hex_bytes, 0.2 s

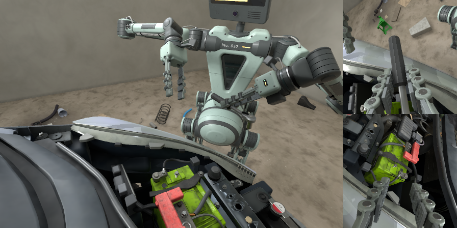R 16 275 526, 3 64 -77, -78 -46 -42, 37. L 188 302 499, -61 67 42, 78 42 46, 19. Camera 1265, 1 57 82, 100 -1 0

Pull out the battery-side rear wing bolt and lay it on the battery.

68BA4188881674685EDB58008007FF800800800FFF
